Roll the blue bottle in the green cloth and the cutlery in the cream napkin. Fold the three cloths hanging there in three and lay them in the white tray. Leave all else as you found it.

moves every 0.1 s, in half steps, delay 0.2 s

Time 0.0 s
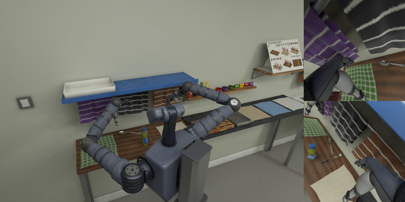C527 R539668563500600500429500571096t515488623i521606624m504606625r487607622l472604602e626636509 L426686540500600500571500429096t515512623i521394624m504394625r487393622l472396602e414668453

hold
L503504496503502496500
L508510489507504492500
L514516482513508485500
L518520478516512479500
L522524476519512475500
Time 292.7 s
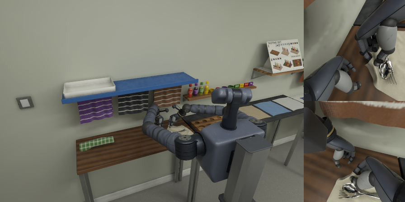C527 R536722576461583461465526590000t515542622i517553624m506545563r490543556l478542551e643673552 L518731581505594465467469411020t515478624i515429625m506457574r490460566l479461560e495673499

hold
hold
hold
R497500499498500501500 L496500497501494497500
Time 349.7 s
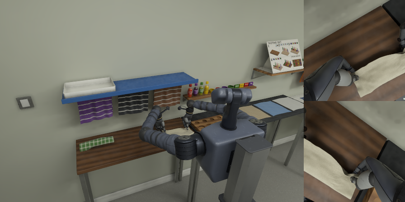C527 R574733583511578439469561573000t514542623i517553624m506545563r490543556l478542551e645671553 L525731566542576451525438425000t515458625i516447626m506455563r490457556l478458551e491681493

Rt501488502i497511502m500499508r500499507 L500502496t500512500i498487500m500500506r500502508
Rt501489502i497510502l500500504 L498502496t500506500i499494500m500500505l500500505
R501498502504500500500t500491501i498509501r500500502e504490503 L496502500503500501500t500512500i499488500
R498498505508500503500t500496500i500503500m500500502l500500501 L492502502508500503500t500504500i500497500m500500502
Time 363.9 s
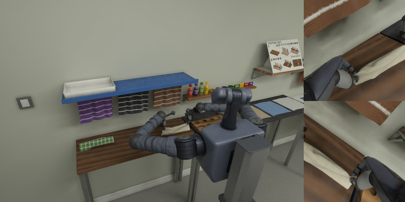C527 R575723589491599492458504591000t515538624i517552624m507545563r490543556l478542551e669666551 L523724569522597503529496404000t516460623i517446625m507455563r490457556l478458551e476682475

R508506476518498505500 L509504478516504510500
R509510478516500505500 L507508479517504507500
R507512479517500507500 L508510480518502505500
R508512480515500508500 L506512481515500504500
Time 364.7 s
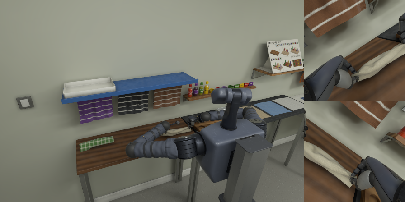C527 R578726581483597515459479589000t515538624i517552624m507545563r490543556l478542551e678674547 L526726562513596524524521405000t516460623i517446625m507455563r490457556l478458551e473688464

R505518484515500508500 L505514484518500505500
R506520486514500506500 L505514487515500504500
R507520488514500506500 L505514488515500504500
R504514489512500505500 L505512491513500503500e502512486
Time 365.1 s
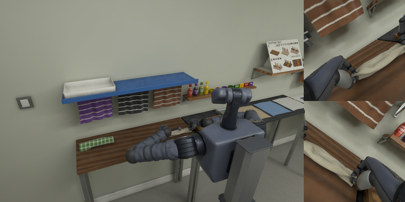C527 R579730578477593527460465585000t515538624i517552624m507545563r490543556l478542551e681679545 L527729558510592538523535409000t516460623i517446625m507455563r490457556l478458551e473693458

R501508493506500504500 L504508494507500501500
R500504496504500503500 L501504497503500501500
hold
hold
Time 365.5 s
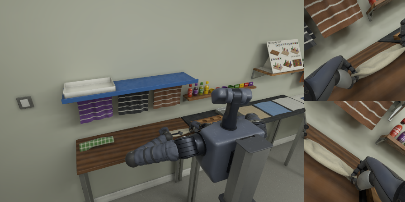C527 R580733576474590535462457582000t515538624i517552624m507545563r490543556l478542551e682683542 L528732556508588546523543413000t516460623i517446625m507455563r490457556l478458551e473696454

hold
R501500502499498498500t503527488i504476487r500500501l500500501 Lt503475489i505525488m500500501l500500501
R502500504501498497500t502515494i502488494m500498503r500499502l500500503 Lt501487495i502513494m500502503r500501502
R502498504t500500499i499503500m500500506r500499505l501498506 Lt500501500i500499500m500500506r500502505l500501504
Rt500495501i498508501m500499507r500498505l501498507 L500498500t500506501i499494501m500501507r500502509l501502505
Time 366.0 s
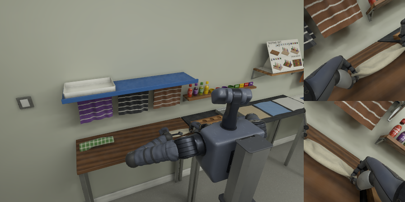C527 R580734576473590535461457581000t515538624i517552624m507545563r490543556l478542551e682684542 L528732556508588546522543413000t516460623i517446625m507455563r490457556l478458551e473696454

Rt500494501i498509501 Lt500507501i499493501
Rr500500502l501499503 Lt500507501m500500502
Ri500502500m499500502r500500502 Lt500503500i500498500m500500502r500500502l500500502
Rt501497500i500503500m499500502r500500502 Lt500503500i500497500m500500502
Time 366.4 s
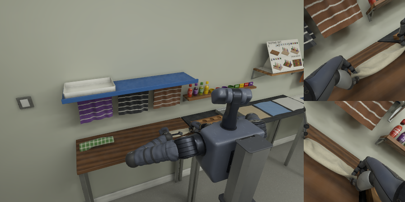C527 R581733576474590536461456581001t515535624i516559625m507543570r490541562l478540558e683683542 L528732556508588546522543413001t515465624i516441625m507457570r490460564l479460556e473696454

R500496500m500500502r500500502 L500498500l500500502
R499494498t500496500i499504500m500500502r500500502 L500496500t500504500i499496500m499500502
R501492497t500496500i499504500m500500502 L499492498t500504500i499496500
R502492499t500496500i500504500r500499501 L496490497t500504500
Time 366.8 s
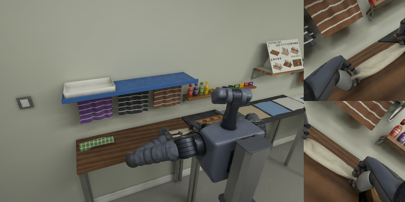C527 R581733576474590536461456581006t515531624i516562625m506543572r490541564l479539559e683683542 L528732556508588546522543413007t515469624i516438625m507457573r490460566l478460558e473696454

R504488498t500495500i500505500r500499501 L496488496t500505500i500495500l500501501
R503482496 L496484493t500503500
R504478494t500495500i499505500 L496478491t500505500i500494500
R504474494t500496500e506482504 L493472490l501500500
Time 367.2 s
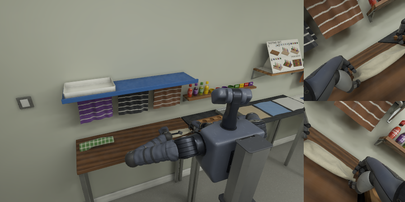C527 R581731576474590536461456581014t515527624i515567625m506544574r490540566l479539559e683682542 L528730556508588546522543413014t515473624i515434625m506456574r490460566l478460559e473695454

R504472494t500495500i500505500e504480504 L495470489t500505500i500495500
R505470493 L495470489
R505474493 L496474491
R504480494 L498480492
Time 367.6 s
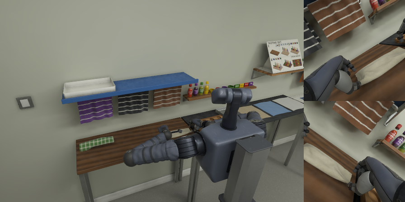C527 R582726575474590536461456581021t515521624i515572625m506544574r490540566l479539559e684679543 L527724554508588546522543413021t515478624i515428625m506457574r490460566l479461559e471692452

R503490496 L499490494
hold
hold
R500490500496502506500i500499500 L498492501504496494500
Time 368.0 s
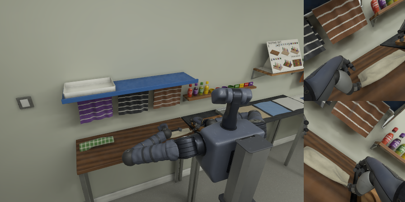C527 R583721573474590536461456581024t515519624i515575625m506544574r490540566l479539559e685677543 L526720552508588546522543413024t515480624i516426625m506457574r490460566l479461559e469690451

R500480500495504513500t501501500i500501500 L495482498507492488500t500499500i499501500
R501468502495506521500t500506500i500496500m500500499r500500499 L494472496509488482500
R501462502492508524500t500502500i500498500m500500499r500500501 L491466495510486479500
R502458504491510527500t500506499i500494499r500500499 L487462497511484477500t500495499i500505499r500500499
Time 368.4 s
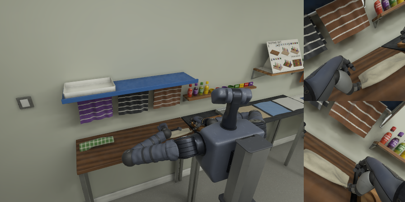C527 R582719573470589534464456582024t515519624i515574625m506544574r490540566l479539559e687677542 L525718552511587549527544415024t515480624i515426625m506457574r490460566l479461559e469690450

R500458504491510527500t500499500i500499500m500500501r500500501e515492495 L488460499513484476500t500498500i500502500r500499500
R501458506491510527500m500500501e513490496 L488462499511484477500t501494499i501507499r500500499e496496491
R500458504491508527500t500499500 L488462499511486477500t500501501i500500501r500500501
R500460504494506528500t500499500 L487460500514490475500t500497500i500505499r500500499
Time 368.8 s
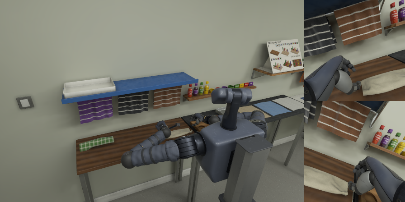C527 R582711574457585532477456587018t515524624i515571625m506543573r490540566l479539559e690676541 L524711552518581556542545421020t515478624i515428625m506457574r490460566l479461559e469690447

R499460507496504529500t500501500 L487462500515494477500t500502501i500499500r500500501
R499458507497504530500t500504499i500496499m500500499r500500499 L485460501516496479500
R500460509498504532500t500501500i499499500m500501500 L483460502518498478500t500501500
R498460510498502532500t500504499i500496499m500500499 L484462503518498478500
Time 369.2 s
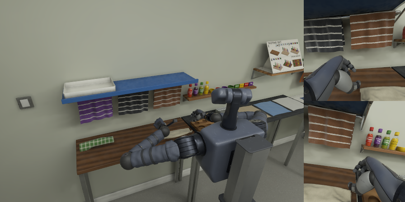C527 R581701575440574530492457590019t515523624i515571625m506543574r490540566l479539559e693676539 L521701552528570566558543431016t515475624i515432625m506457574r490460566l479461559e468689443

R496460511497502530500t500499501i500500501m500500501e508502494 L482460504519498480500t500499500
R495460513497502530500t500503500i500496500m500499500 L481458507521498479500i499500500
R495458516497504530500t500498501i500501501m500500501 L479458508520498477500i499499500e500500487
R495458518497504530500 L480456510518498478500t500495499i500504499r500500499e499498494
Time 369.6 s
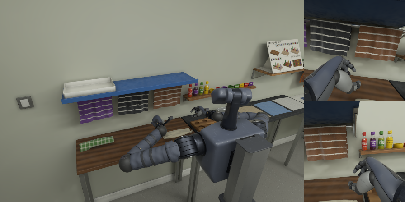C527 R581692577426561530503458591015t515526624i515569625m506544573r490540566l479539559e696678536 L518693553536557574565541437018t515476624i516430625m506457574r490460566l479461559e467689439

R495456521500502531500 L479454512519498480500t499500500i500501500e501502497
R492452524500502531500 L478452518519498480500t500496500i500503500
R488448530498500532500 L475448526516498479500t500502501i500499501
R485448538497500530500 L472446534516498479500t500502500
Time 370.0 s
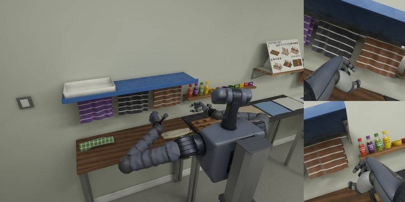C527 R579681581414540531516462591017t515524625i515570626m506543574r490540566l479539559e696680536 L513681555543537582574538444015t515473624i515432625m506457574r490460566l479461559e467689437

R484450544500500527500e473508513 L471448536515498481500
R486462536501500520500e478502513 L477462529512500488500
R491474522500500513500 L484474521507500492500
R496486511 L491486509
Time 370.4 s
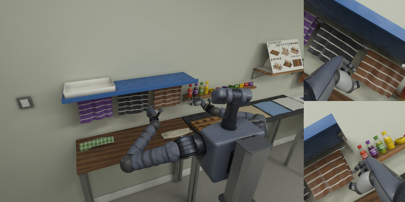C527 R576669589407520531524468592017t515524625i515570626m506543574r490540566l479539559e691682538 L508669562547519586580533449017t515475624i516430626m506457574r490460566l479461559e468691441

L498494501
R502500499
hold
R500500500 L501500502
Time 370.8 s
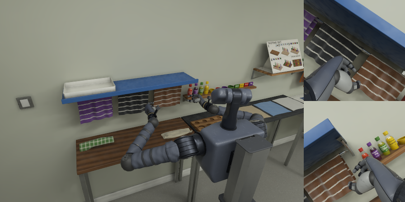C527 R574665593406515531525469592017t515524625i515570626m506543574r490540566l479539559e689683539 L505665565548515587581531450018t515476624i516430626m506457574r490460566l479461559e469692444

R493494504 L502494508
R488488508 L502488517
R482484513 L500484527
R478482518 L498482532
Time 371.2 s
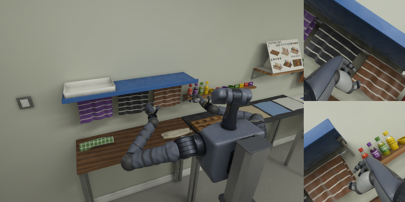C527 R574665593406515531525469592017t515524625i515570626m506543574r490540566l479539559e689682539 L506665566548515587581531450018t515476624i516430626m506457574r490460566l479461559e469692445

R476482523 L500482536e504492536
R477482525 L496484538e504492536
R477488527 L494490538e509498536
R478494528500502500500 L494494538e510498533
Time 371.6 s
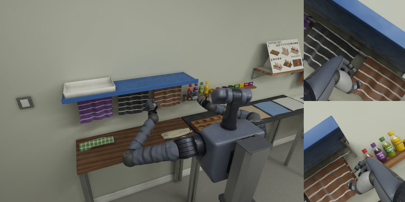C527 R569661597406515531525469592017t515524625i515570626m506543574r490540566l479539559e684681543 L506661573548515587581531450018t515476624i516430626m506457574r490460566l479461559e470691452

R478498533 L493496539e510496533
R480500532 L492498538e509496531
R486500527 L492500529e507498523
R490500516 L495500518e505500515
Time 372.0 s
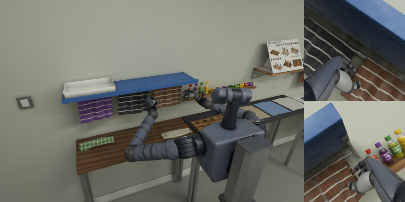C527 R564659603406515531526469592017t515524625i515570626m506543574r490540566l479539559e677680546 L504659581548515587581531450018t515476624i516430626m506457574r490460566l479461559e472690459

R495500507 L500500509e504502509
R493498499 L505498506e504502509
R490498498 L509498505e504502509
R487500497 L512500505e505500511
